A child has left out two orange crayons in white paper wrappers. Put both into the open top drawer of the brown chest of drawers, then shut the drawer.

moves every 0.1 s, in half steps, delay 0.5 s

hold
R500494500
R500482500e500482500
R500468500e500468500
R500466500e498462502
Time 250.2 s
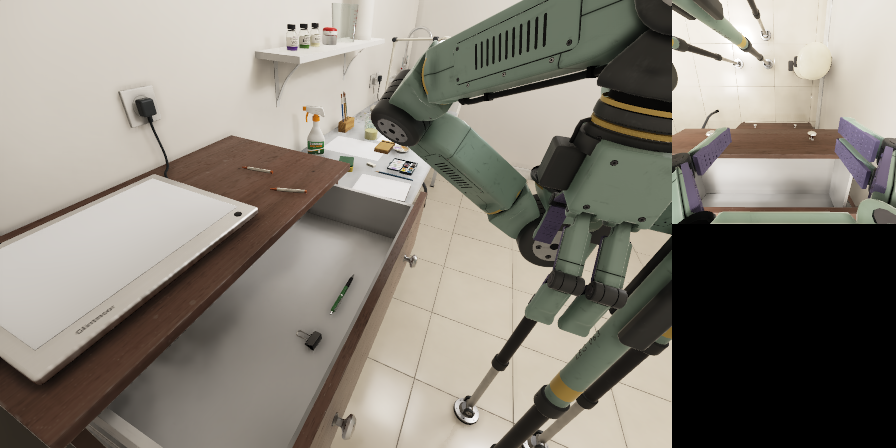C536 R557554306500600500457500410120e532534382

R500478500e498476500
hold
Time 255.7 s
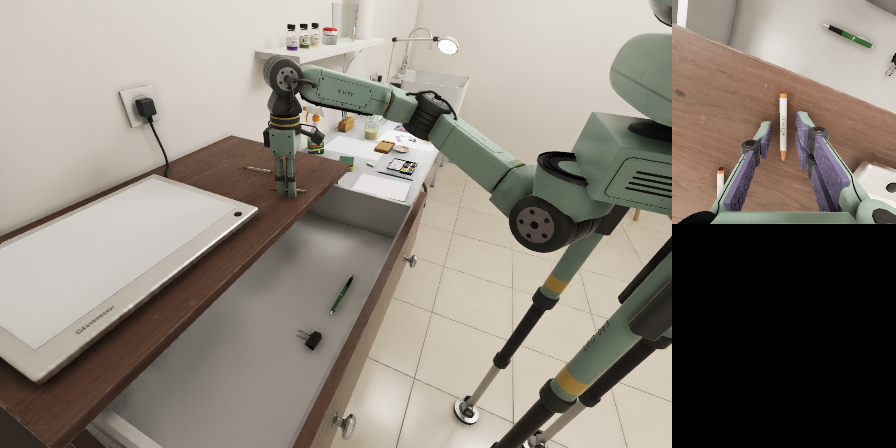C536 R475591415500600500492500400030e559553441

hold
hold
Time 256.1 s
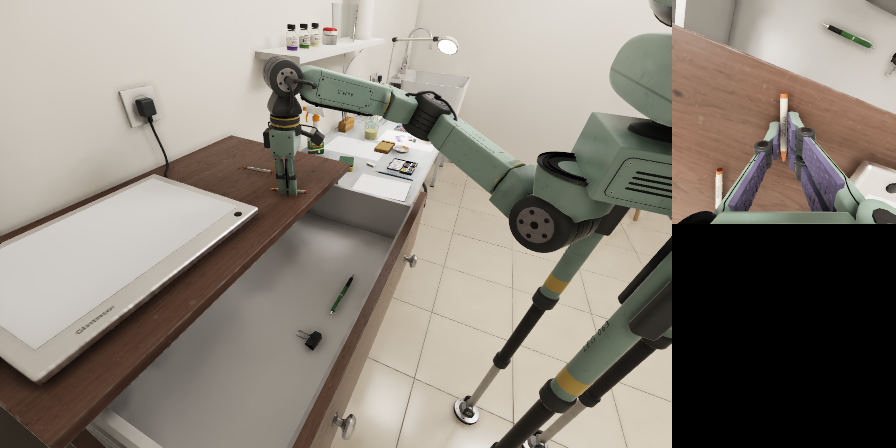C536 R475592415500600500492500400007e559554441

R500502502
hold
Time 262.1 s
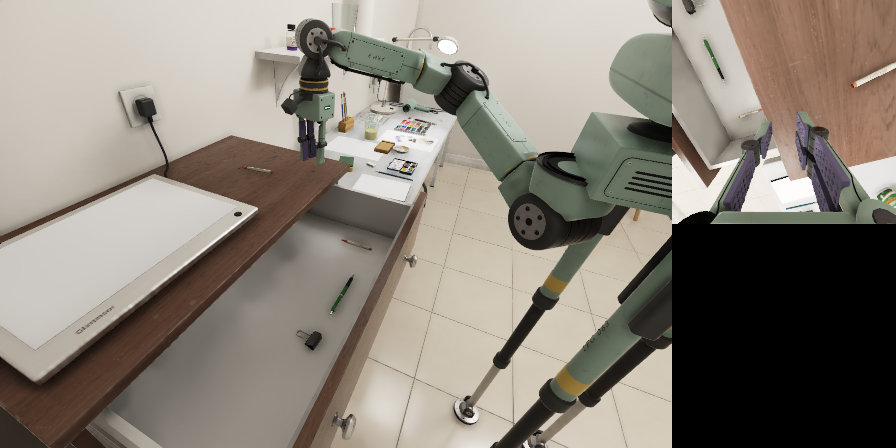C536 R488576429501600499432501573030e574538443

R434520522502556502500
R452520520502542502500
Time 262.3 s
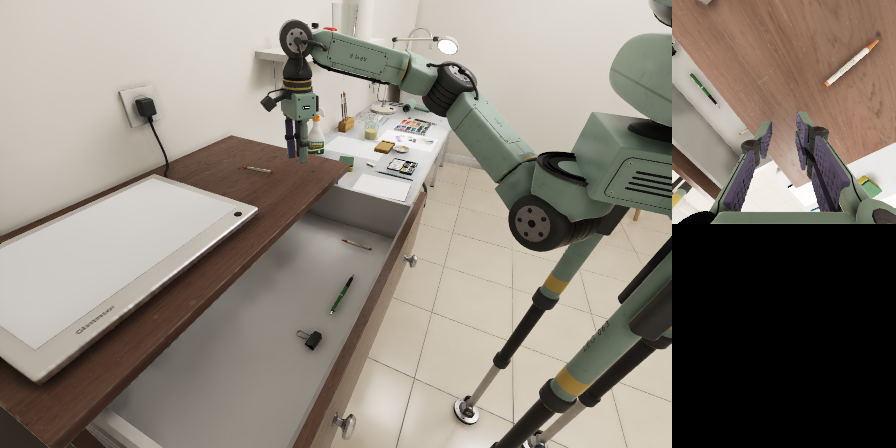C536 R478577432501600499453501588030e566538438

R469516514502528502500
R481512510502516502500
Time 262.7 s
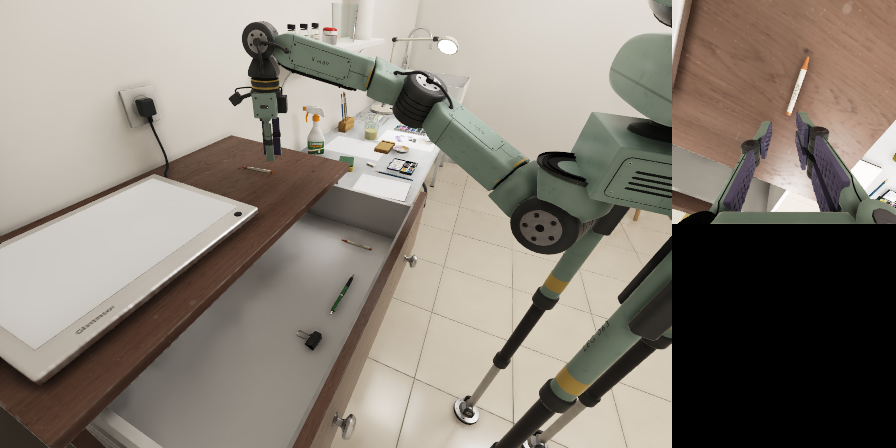C536 R460579438500600499502501600030e546542426

R496502500502502500500
hold
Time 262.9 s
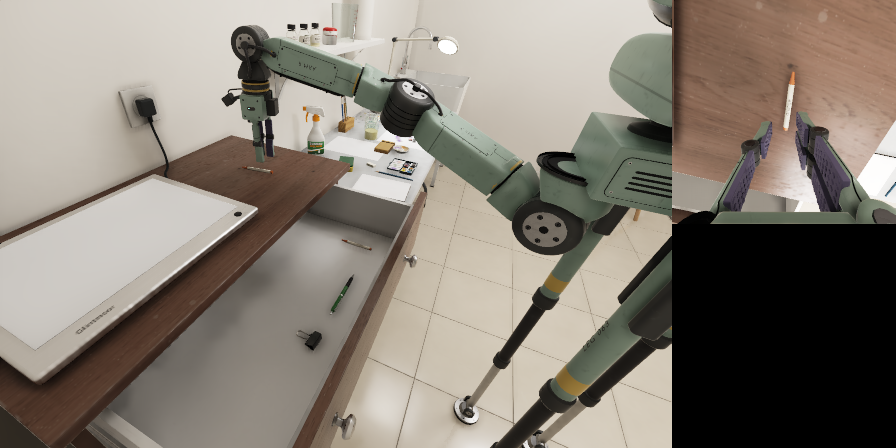C536 R455581439500600499518501598030e539545419

R500500502
hold
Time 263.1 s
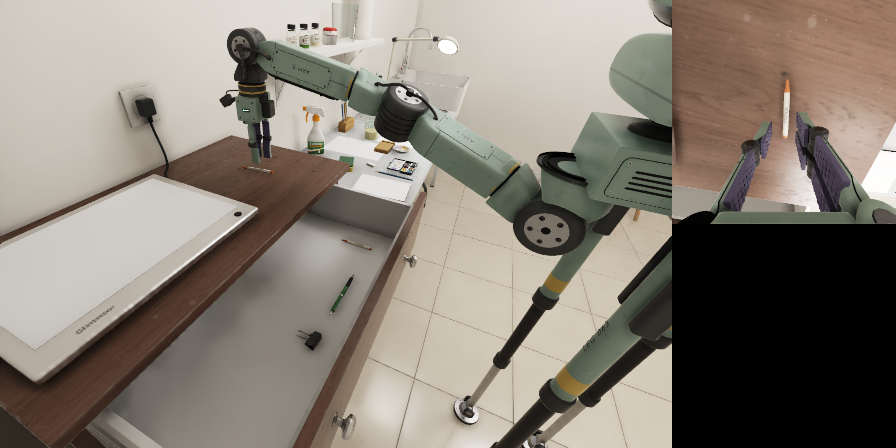C536 R453582440500600499524501597030e537546416

hold
hold
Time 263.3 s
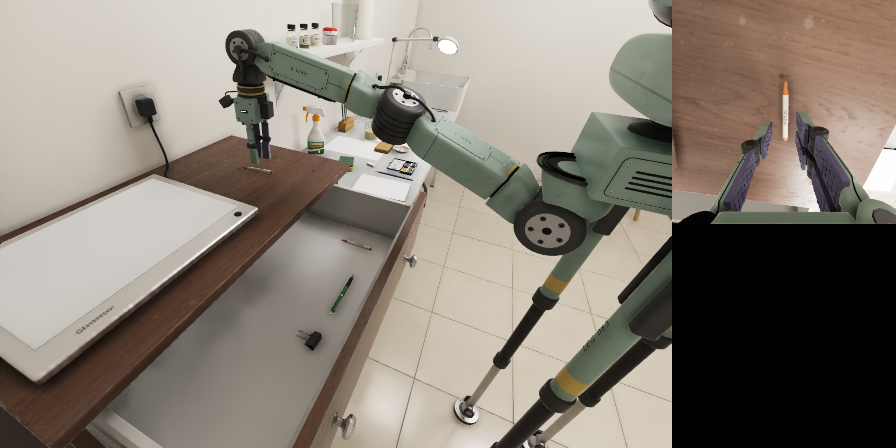C536 R453583441500600499527501596030e535547415

R500512502
R500526502500498500500
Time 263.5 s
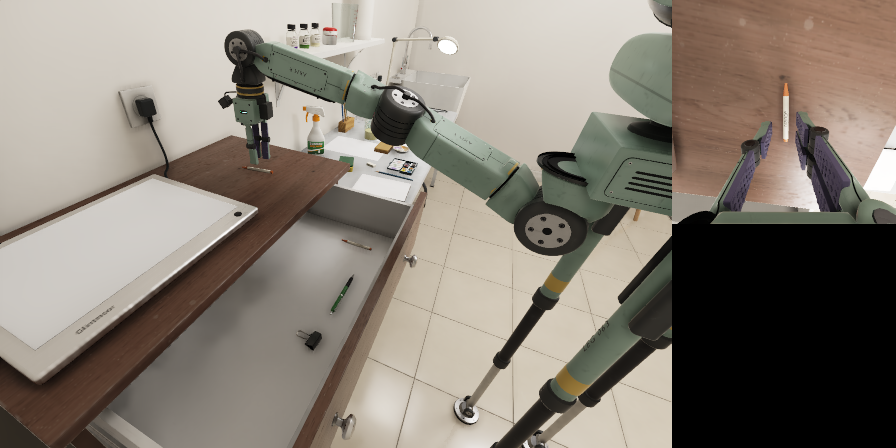C536 R452583441500600500527500596030e535547415

R502534502
R500532502
R500526502
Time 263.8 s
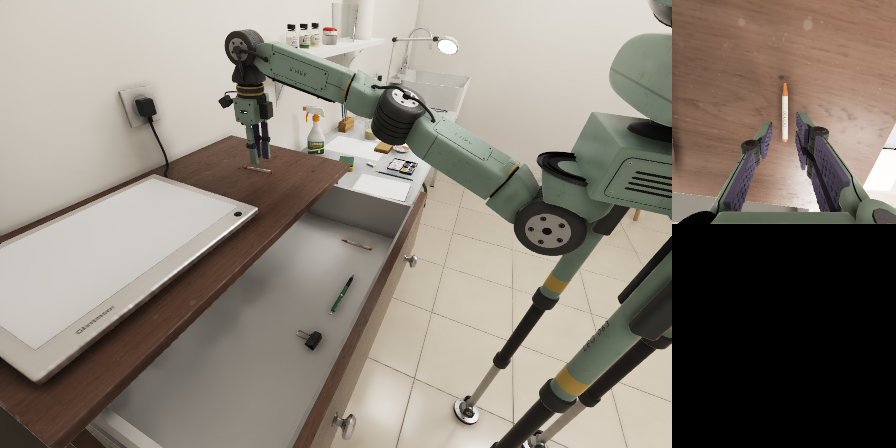C536 R452583441500600500527500596030e535547415

R500522500
R500512500
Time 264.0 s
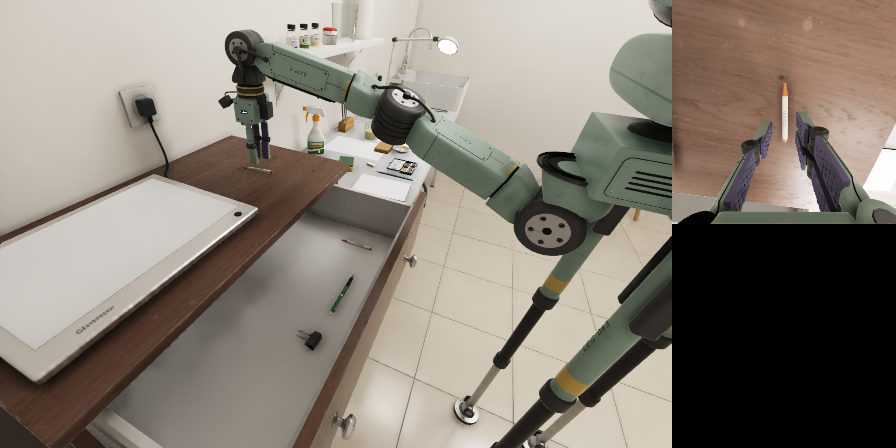C536 R452584441500600500527500596030e536547416

hold
hold
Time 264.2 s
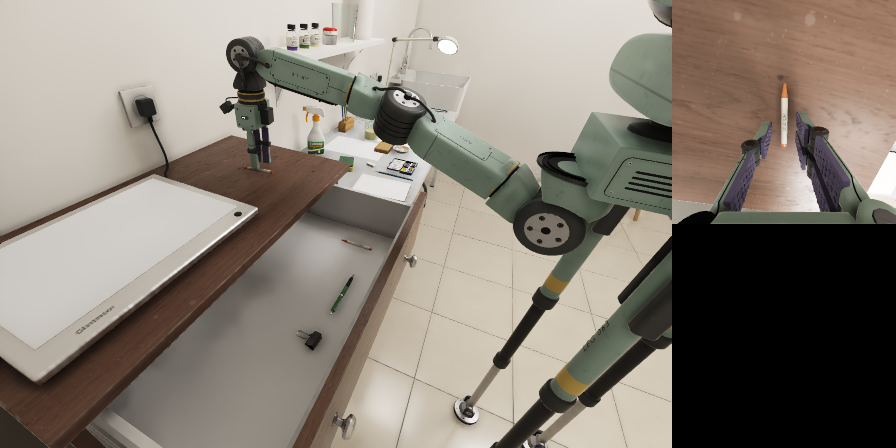C536 R452587441500600500526500597030e537548418

R500504500500500500470
hold
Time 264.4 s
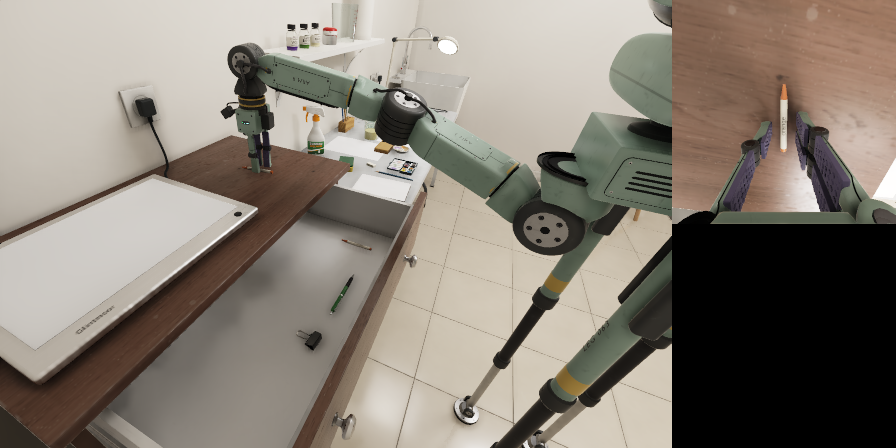C536 R452590441500600500526500597030e538549420

hold
hold
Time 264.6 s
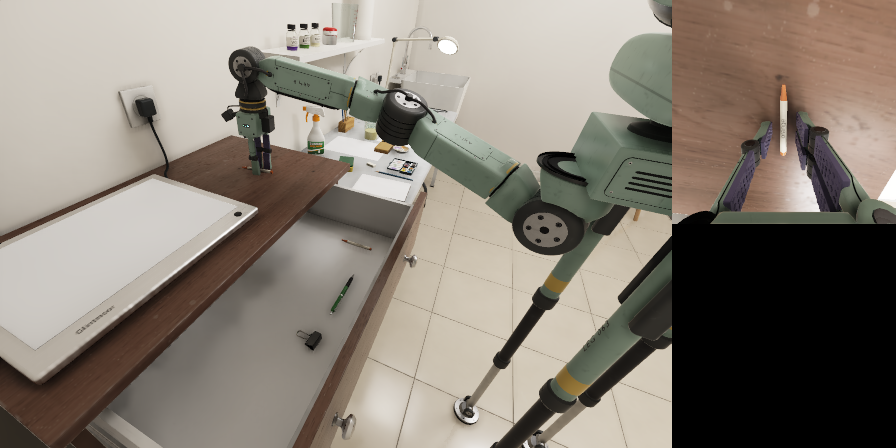C536 R453591441500600500526500597030e538549421

hold
hold
hold
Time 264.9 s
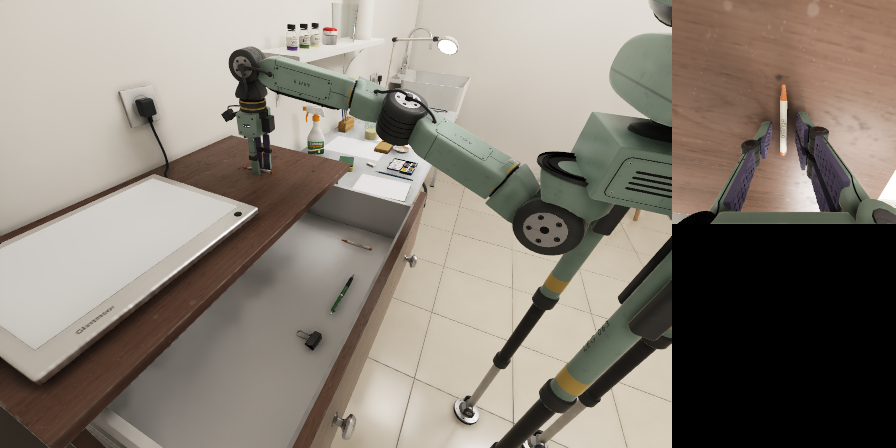C536 R453591441500600500526500597030e539549421

hold
hold
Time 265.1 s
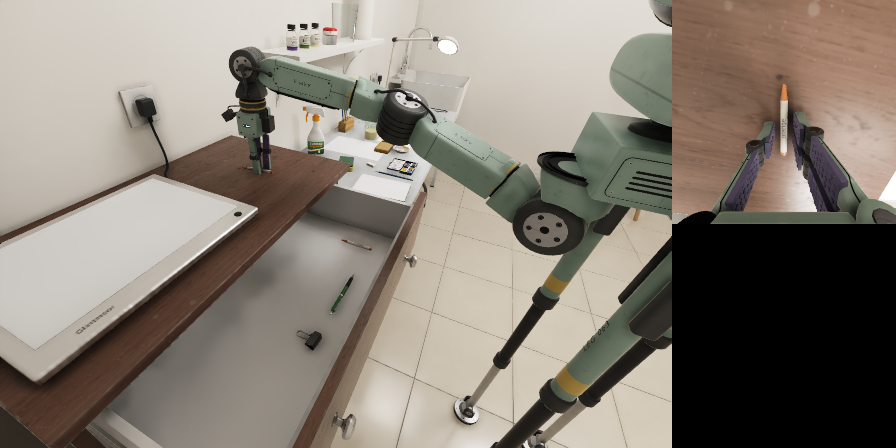C536 R453591441500600500526500597018e539549421

hold
R500502500
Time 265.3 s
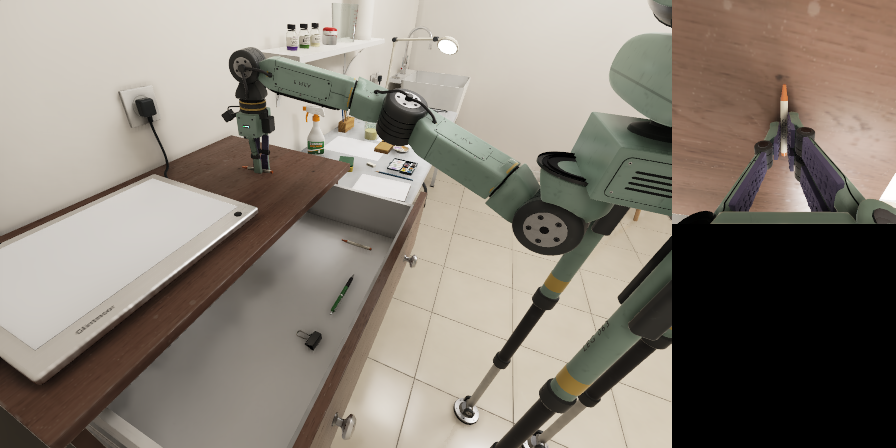C536 R453592441500600500526500597007e539549421

hold
hold
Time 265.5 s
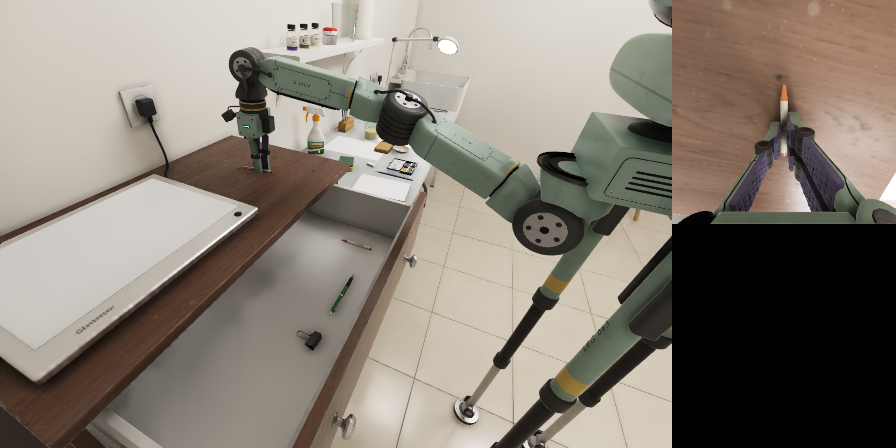C536 R453592441500600500526500597007e539549421

R507480495
R518460486
R536448466
R552454444
R563468424
R570484411
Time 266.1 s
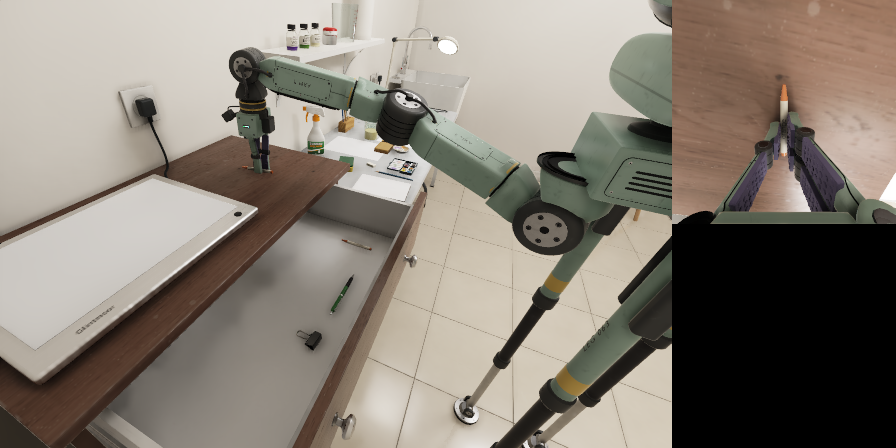C536 R453591441500600500526500597007e539549421

R573492403e563478537
R571494405e548492531
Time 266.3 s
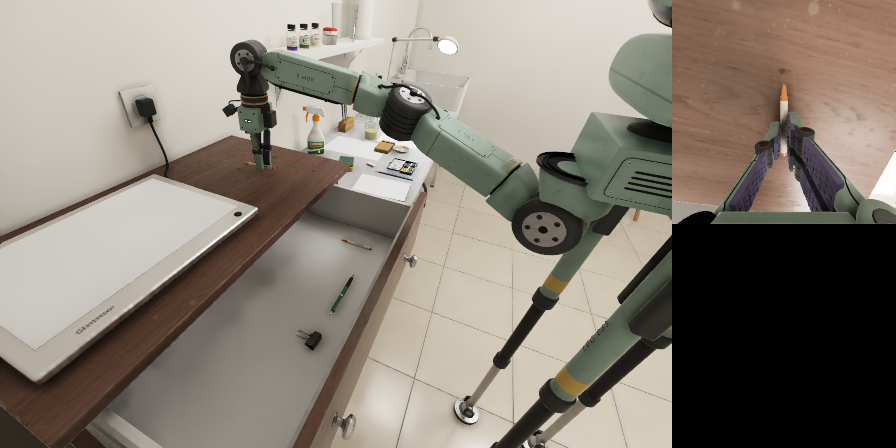C536 R455587439500600500526500597007e541547422

R571494405e539498526
R571494405e527508523
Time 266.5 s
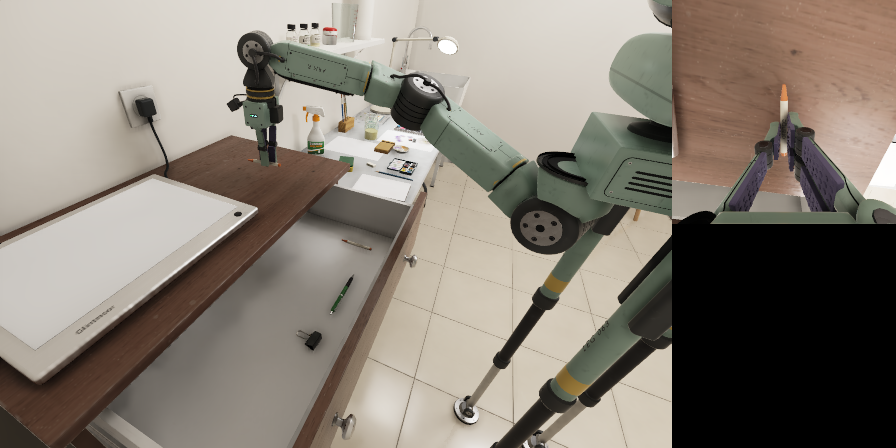C536 R461582433499600501526499597007e547542427

R569494405e522506518
R571494403e519496510
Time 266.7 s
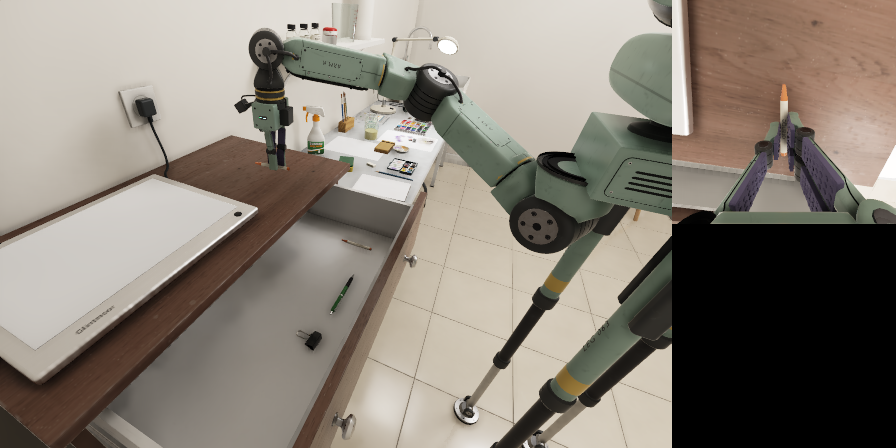C536 R468581423499600501526499597007e555538431

R571494403e509502505
R569496405e499512506
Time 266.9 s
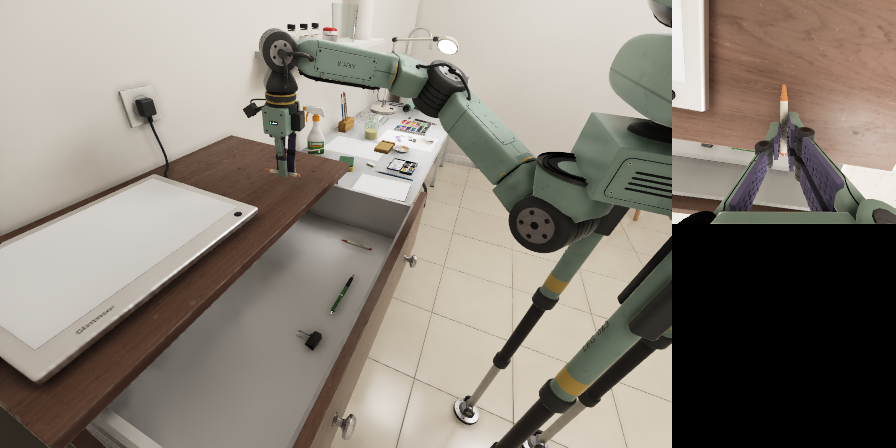C536 R475580414499600501526499597007e561537435

R566508408e494510503
R564526412
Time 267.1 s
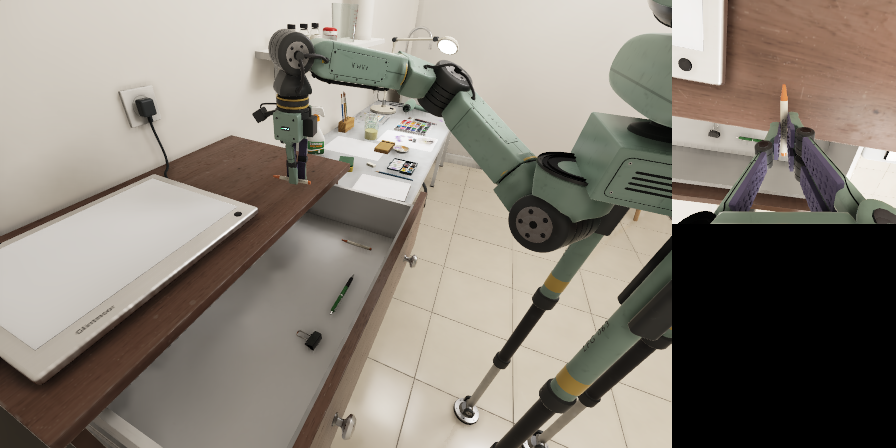C536 R483580404499600501526499597007e564537437

R552558427
R536588449
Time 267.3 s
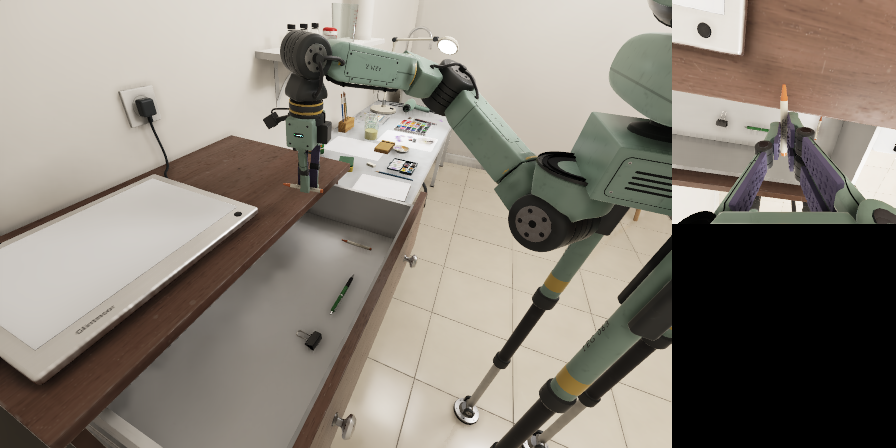C536 R490579394499600501526499597007e566536438

R517606474
R507614487
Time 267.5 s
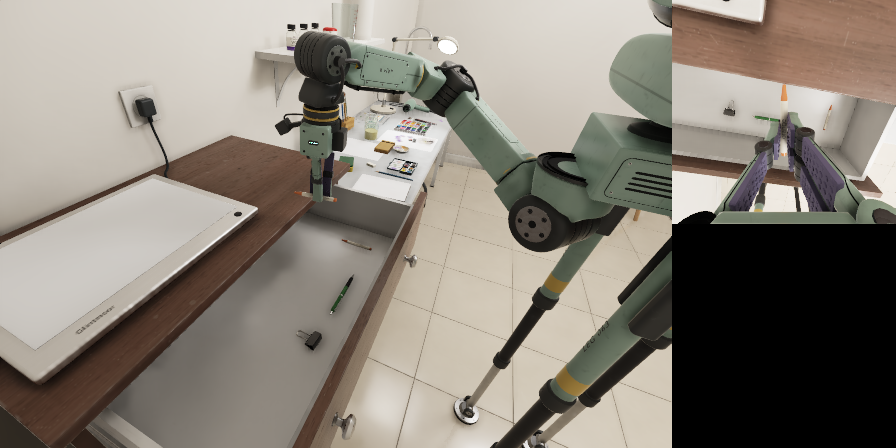C536 R497579385499600501526499597007e567537439

R502614496
R500616500
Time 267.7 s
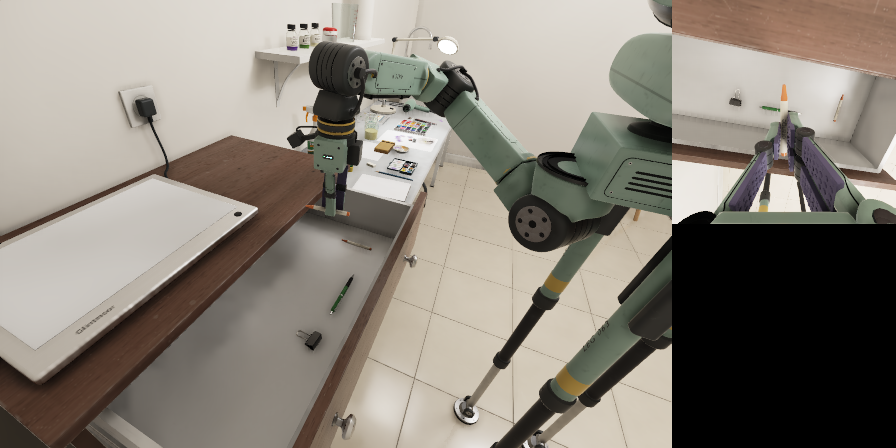C536 R504582376499600501526499597007e566537439

R500608500
R500598500e487550510
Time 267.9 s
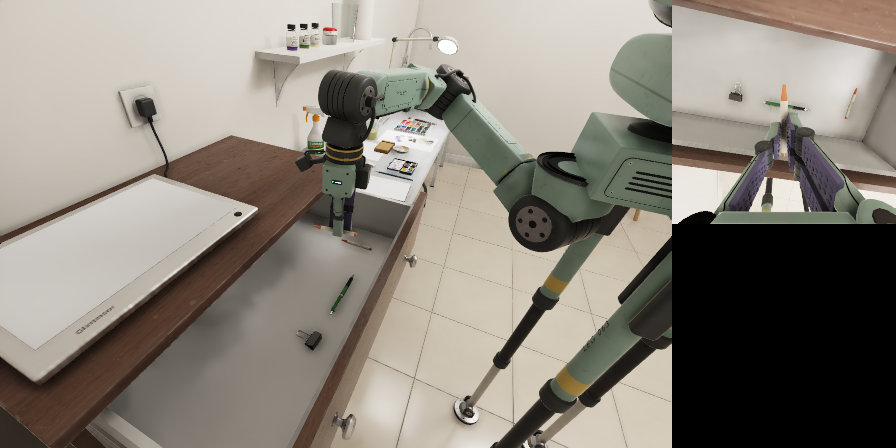C536 R507592372500600501526499597007e565539439

R500582500
R500562500
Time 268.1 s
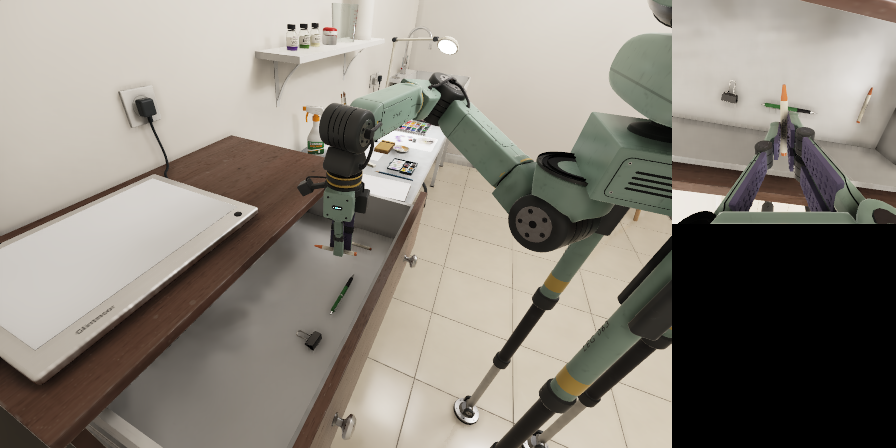C536 R507604371500600500526500597007e564543440

R500546500
R500534500
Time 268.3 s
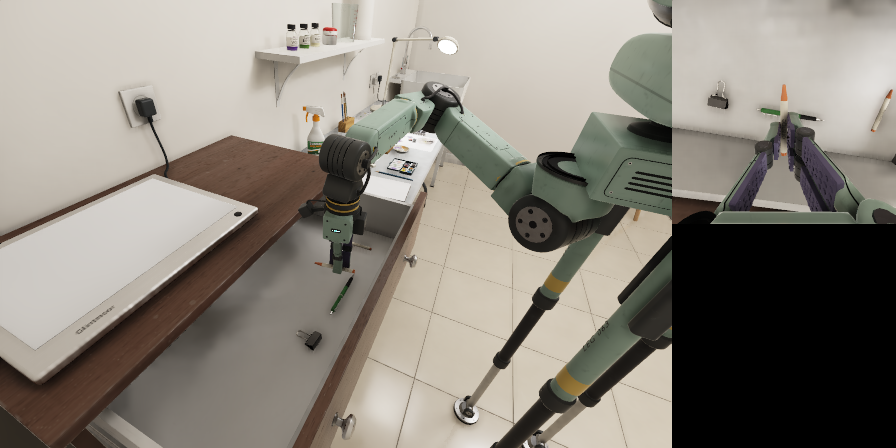C536 R507616371500600500526500597007e562548442

R500520500
hold
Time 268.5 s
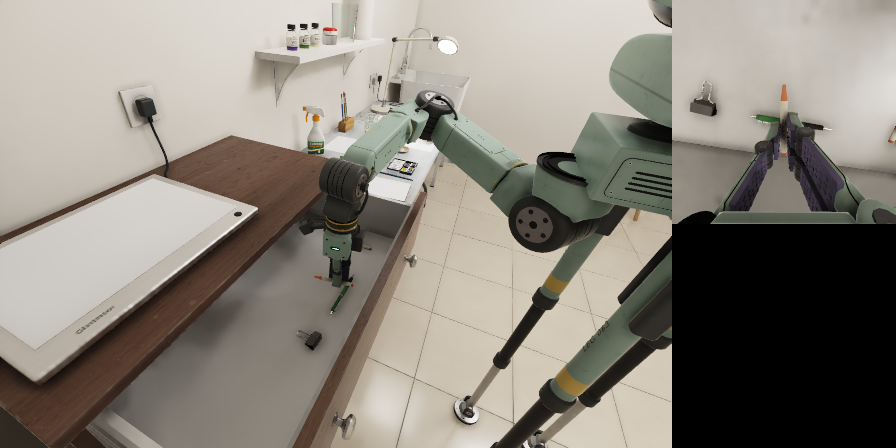C536 R507626371500600500526500597007e561553443

hold
R500490500
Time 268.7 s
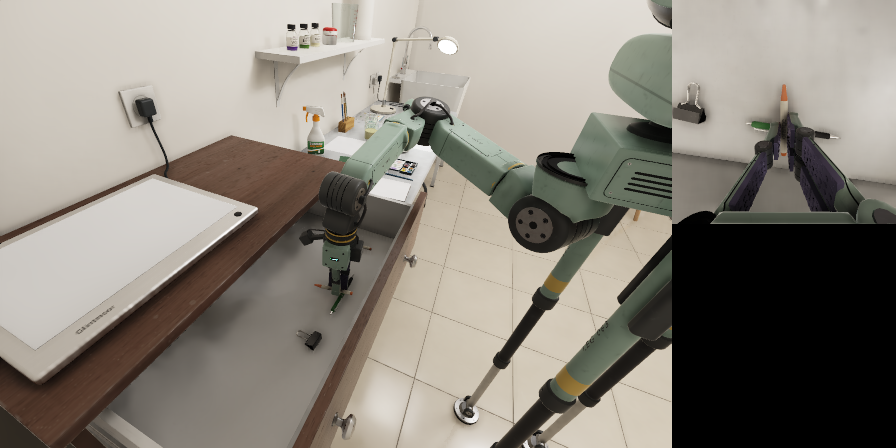C536 R507632371500600500526500597007e560557443

R503470506
R513458527
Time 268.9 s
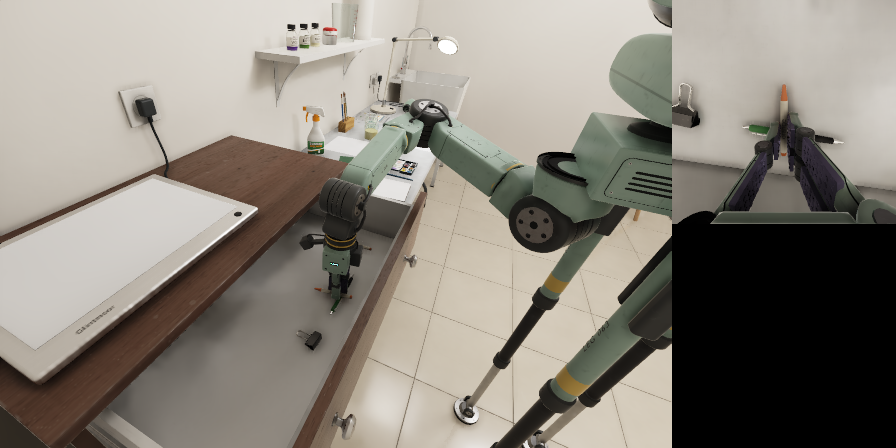C536 R507634371500600500526500597007e559559443

R525462555500504500500
R536480580500506500500
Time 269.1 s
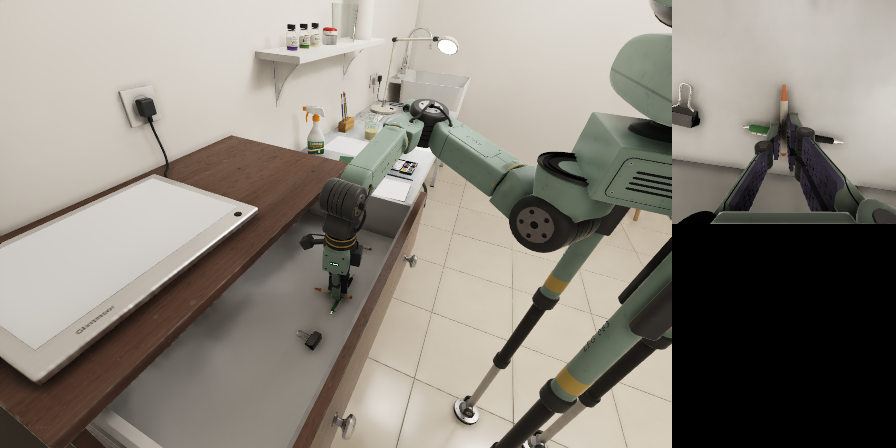C536 R507634371500600500526500597007e559559443

R541496594500506498500
R544502598500506500500
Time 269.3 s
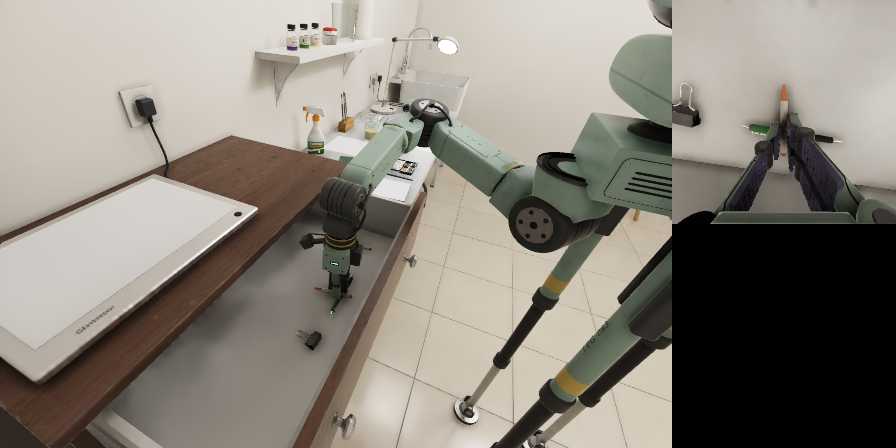C536 R507633371500600500526500597007e559558443

R541506590500506500500
R530522567502506500500
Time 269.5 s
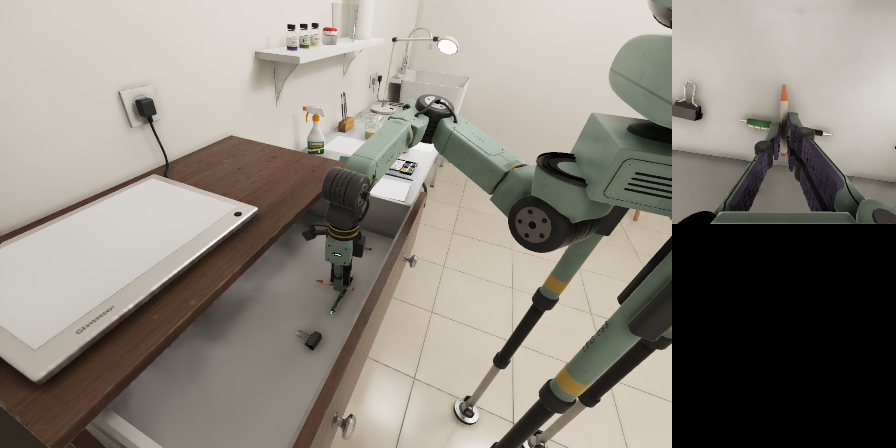C536 R509629374500600500526500597007e562556444

R519538542502504498500
R508542519e509526507
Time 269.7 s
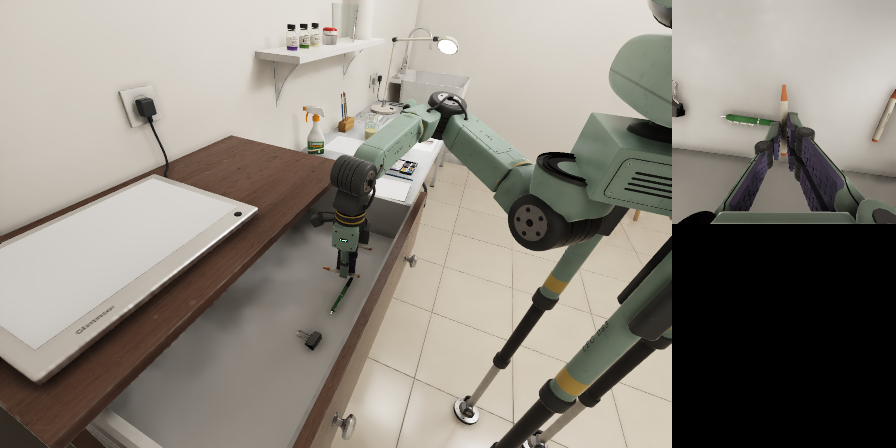C536 R513627383500600500529500596007e571555448

R503534508
R500518500
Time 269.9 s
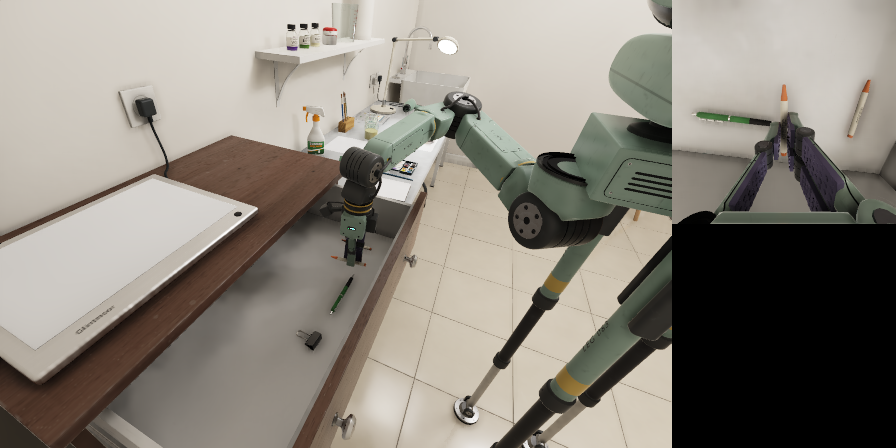C536 R517627393499600500531501595007e582555452

R500506498
hold
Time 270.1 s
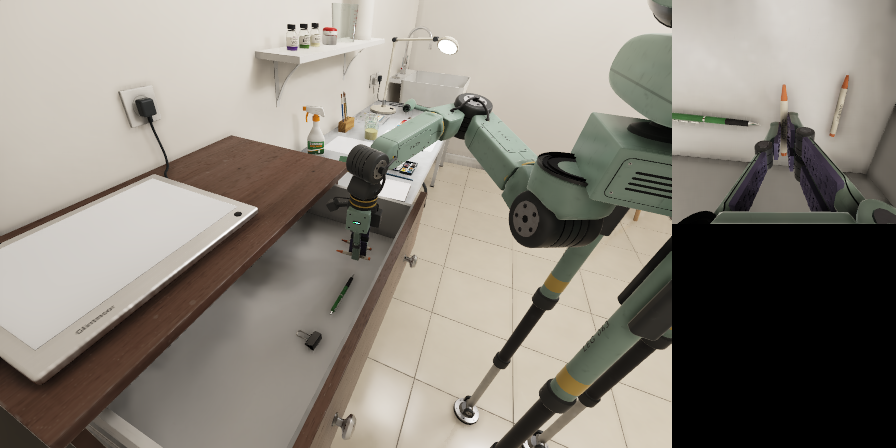C536 R520630400499600500533500595007e590556455

hold
R500500500500500500523
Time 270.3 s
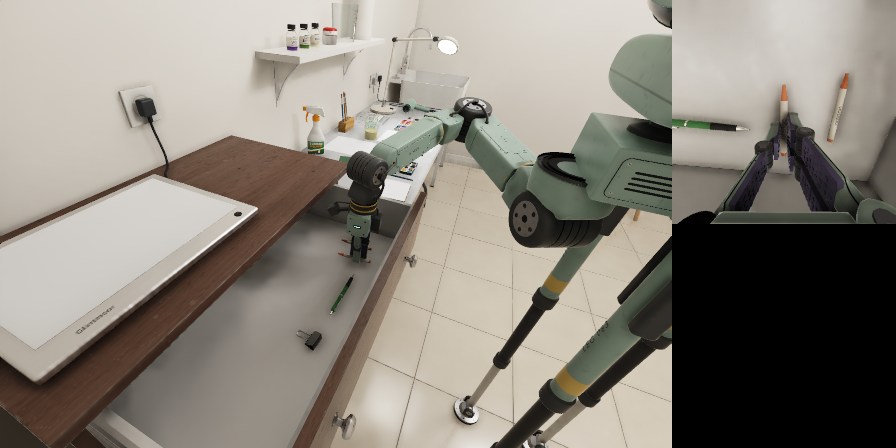C536 R521634401500600500533500594007e592559455

hold
hold
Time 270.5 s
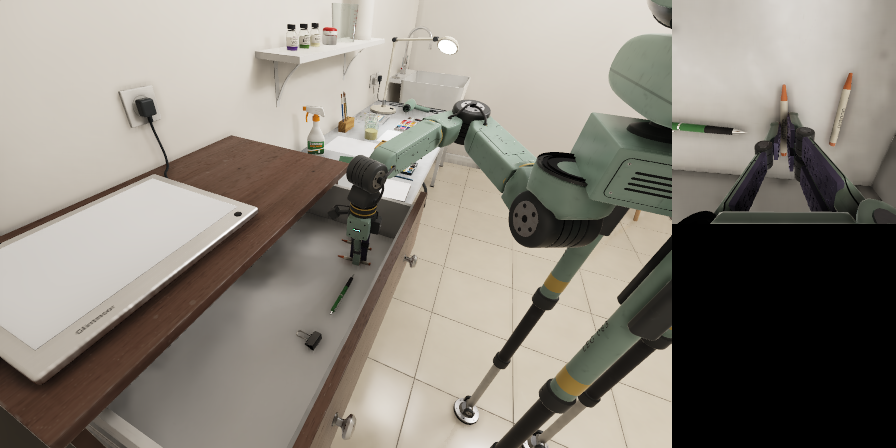C536 R521636401500600500533500594007e592560456

hold
hold
